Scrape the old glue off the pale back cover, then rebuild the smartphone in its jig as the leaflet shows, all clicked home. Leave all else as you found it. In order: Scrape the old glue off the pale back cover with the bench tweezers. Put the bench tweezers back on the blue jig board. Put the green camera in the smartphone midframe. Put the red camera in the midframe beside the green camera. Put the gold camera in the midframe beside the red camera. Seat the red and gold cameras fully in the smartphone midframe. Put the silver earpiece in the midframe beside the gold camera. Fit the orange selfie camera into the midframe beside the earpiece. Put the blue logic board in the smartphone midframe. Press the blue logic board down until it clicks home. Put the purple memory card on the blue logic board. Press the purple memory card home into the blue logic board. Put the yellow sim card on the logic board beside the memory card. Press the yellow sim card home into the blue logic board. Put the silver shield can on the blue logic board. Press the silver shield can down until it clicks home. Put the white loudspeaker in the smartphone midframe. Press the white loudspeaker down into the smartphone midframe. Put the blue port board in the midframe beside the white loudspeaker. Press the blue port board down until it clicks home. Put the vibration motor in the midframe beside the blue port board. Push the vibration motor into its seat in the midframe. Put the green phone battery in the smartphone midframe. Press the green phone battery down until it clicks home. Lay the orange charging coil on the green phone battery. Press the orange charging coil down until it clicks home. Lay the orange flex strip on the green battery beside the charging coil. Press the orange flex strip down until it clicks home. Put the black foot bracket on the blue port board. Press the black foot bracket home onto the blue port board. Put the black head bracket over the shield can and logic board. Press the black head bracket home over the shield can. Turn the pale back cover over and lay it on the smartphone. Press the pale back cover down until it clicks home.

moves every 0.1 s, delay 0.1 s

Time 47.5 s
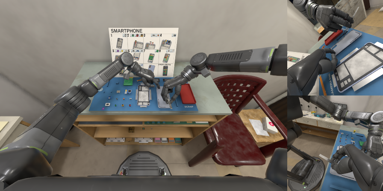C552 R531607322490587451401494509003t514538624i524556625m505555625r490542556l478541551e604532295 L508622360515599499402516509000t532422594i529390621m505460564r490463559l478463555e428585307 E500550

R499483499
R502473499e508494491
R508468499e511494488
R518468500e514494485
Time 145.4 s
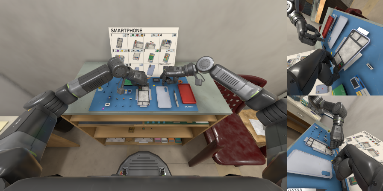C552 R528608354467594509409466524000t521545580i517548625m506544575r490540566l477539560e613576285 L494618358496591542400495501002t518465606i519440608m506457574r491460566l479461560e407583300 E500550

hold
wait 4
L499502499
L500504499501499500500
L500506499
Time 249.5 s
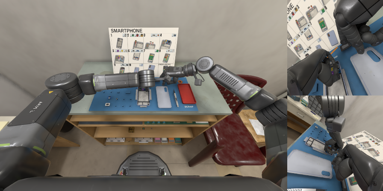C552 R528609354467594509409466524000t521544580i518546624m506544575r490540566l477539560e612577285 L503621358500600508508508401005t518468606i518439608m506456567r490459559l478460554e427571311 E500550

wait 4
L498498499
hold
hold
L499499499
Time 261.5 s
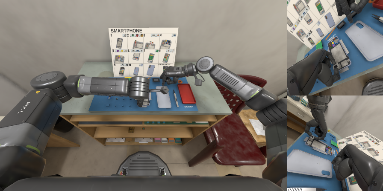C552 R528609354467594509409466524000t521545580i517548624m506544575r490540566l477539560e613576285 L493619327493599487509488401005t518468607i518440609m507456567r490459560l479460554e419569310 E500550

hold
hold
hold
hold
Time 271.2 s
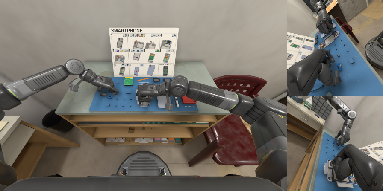C552 R495615328467594509409466524000t521544580i517548625m506544575r490540566l477539560e605581291 L449619340502600500400502492017t517476606i518430608m507457574r490460566l479461559e377564281 E500550

hold
Ri500501500
Ri500500501
Ri500498500
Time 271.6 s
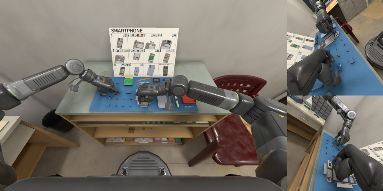C552 R495615328467594509409466524000t521545580i517548624m506544575r490540566l477539560e605581291 L449619340502600500400502492017t517476606i518430608m507457574r490460566l479461559e377564281 E500550

Ri500499500
hold
R500502499i500501500
R498506499
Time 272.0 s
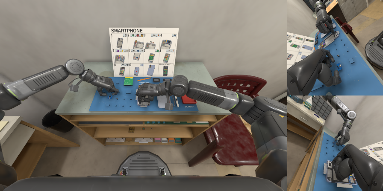C552 R495615328467594509409466524000t521545580i517547624m506544575r490540566l477539560e605581291 L449619340502600500400502492017t517476606i518430608m507457574r490460566l479461559e377564281 E500550

R497508500
R498507500
R499504500
R500502499
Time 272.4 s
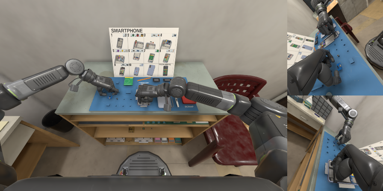C552 R494618329467594509409466524000t521544580i518546624m506544575r490540566l477539560e604582291 L449619340502600500400502492017t517476606i518430608m507457574r490460566l479461559e377564281 E500550

R501502498
R503502498
R504502498
R505502498
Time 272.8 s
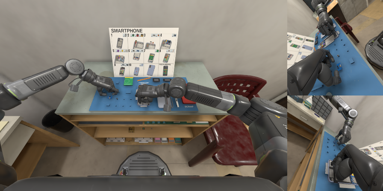C552 R494618329467594509409465524000t521544580i518546624m506544575r490540566l477539560e604583291 L449619340502600500400502492017t517476606i518430608m507457574r490460566l479461559e377564281 E500550

R505502498
R505502498
R504502498i499502501
hold
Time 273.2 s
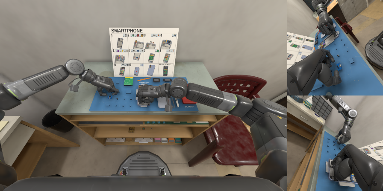C552 R495618329467594509409465524000t521544580i517547624m506544575r490540566l477539560e605582290 L449619340502600500400502492017t517476606i518430608m507457574r490460566l479461559e378564281 E500550

Ri499502501
hold
hold
R501495499
R501488499
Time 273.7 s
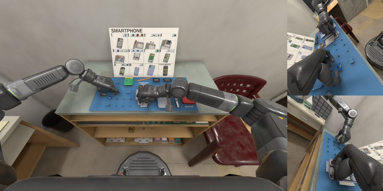C552 R496618328466594509409465524000t521545580i517549625m506544575r490540566l477539560e606582290 L449619340502600500400502492017t517476606i518430608m507457574r490460566l479461559e377564281 E500550

R501487500i500499500
hold
Ri500498500
hold
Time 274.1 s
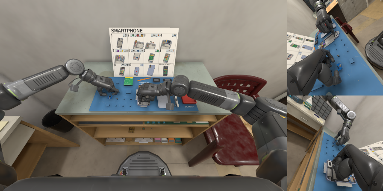C552 R496615328467594509409466524000t521545580i517549625m506544575r490540566l477539560e606581290 L449619340502600500400502492017t517476606i518430608m507457574r490460566l479461559e377564281 E500550

hold
R502487500e502491502 L504491498500497500500
R505477503e504485503 L509484497500492501500t500498500i500503500
R519477513 L518485494500483502500t500495500i500505500
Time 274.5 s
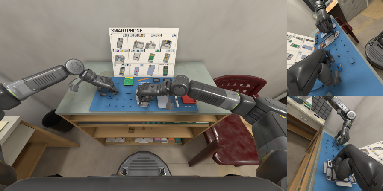C552 R496614328467594509409466524000t521545580i517548624m506544575r490540566l477539560e606580290 L450618340502600500400502491017t517476606i518430608m507457574r490460566l479461559e377564281 E500550

R534488524 L525493492499474503500
R545495534 L531498491499470503500t500499500i500501500
R548498537 L533499492499469503500t500499500i500502499m500500497r500500498l500500498
R548500537 L532499491499469503500i500501500m499500500r501500500l501500500
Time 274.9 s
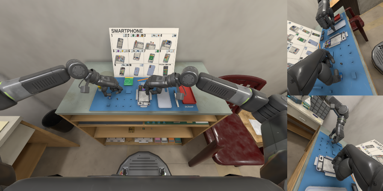C552 R507608337467594509409466524000t521545580i517548624m506544575r490540566l477539560e611575288 L458615338498600499408498462011t517472606i518435608m507457574r490460566l479461559e377561281 E500550

R547500536 L531498491499468503500i500503499m500500499r500500499
R538501528 L530499491499468503500i500500501m500500502r500500501l500500501
R528502521 L531499492499469503500i500499500m500500501
R515502511 L531499491500469503500
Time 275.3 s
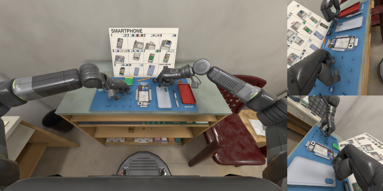C552 R525608351467594509409465524000t521545580i517548624m506544575r490540566l477539560e613576285 L470615335494600496432493427010t517471606i518436607m506457573r490460565l479461559e383560289 E500550

L531498491500468503500e541503534
L530499491499468503500
L530499492499469503500
L529500492499470503500
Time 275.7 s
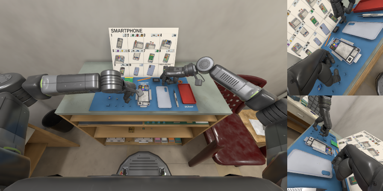C552 R528609354467594509409466524000t521545580i517548624m506544575r490540566l477539560e613577285 L482615331493599492468490406010t517471606i518435608m506457574r490460566l478461559e398562301 E500550

L526500492499472503500
L518504494499480502500
L511508495500488501500
L503511498
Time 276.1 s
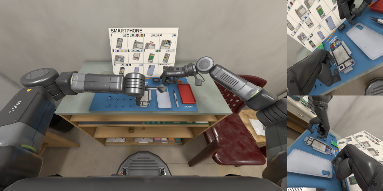C552 R528609354467594509409466524000t521545580i517548624m506544575r490540566l477539560e612577285 L492615328493599488504489401010t517471606i518435608m506457574r490460566l478461559e416565310 E500550

L500511499e503503500
R499499499 L499508499
hold
hold
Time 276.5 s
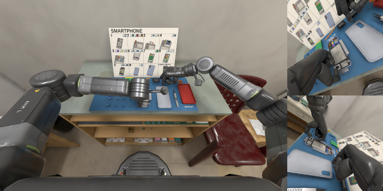C552 R528609354467594509409466524000t521545580i517548624m506544575r490540566l477539560e613577285 L493620328493599488508489401010t517471606i518435608m506457574r490460566l478461559e419567310 E500550

L499499499
hold
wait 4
R498499499 L498499499
hold
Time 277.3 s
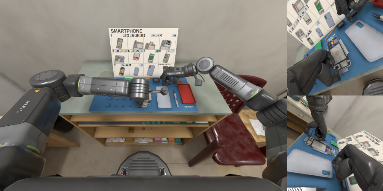C552 R528609354467594509409466524000t521545580i517548624m506544575r490540566l477539560e613577285 L493620328493599488508489401010t517471606i518435608m506457574r490460566l478461559e419567310 E500550

hold
hold
L499502499
L498504499499500500500
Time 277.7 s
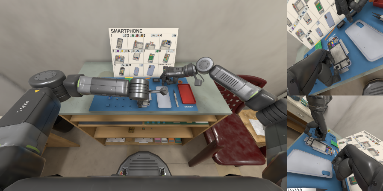C552 R528609354467594509409466524000t521545580i517548624m506544575r490540566l477539560e613577285 L493620328493599488508489401010t517471606i518435608m506457574r490460566l478461559e419567310 E500550

L498506499
L498505500
hold
hold
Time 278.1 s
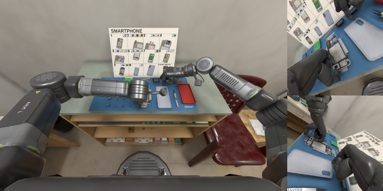C552 R528609354467594509409466524000t521545580i517548624m506544575r490540566l477539560e613577285 L492623328493599487508488401010t517471606i518435607m506457574r490460566l478461559e418568310 E500550

L499499499
Lt500495500i500504500
hold
Li500505500
Lt500500499i500501499
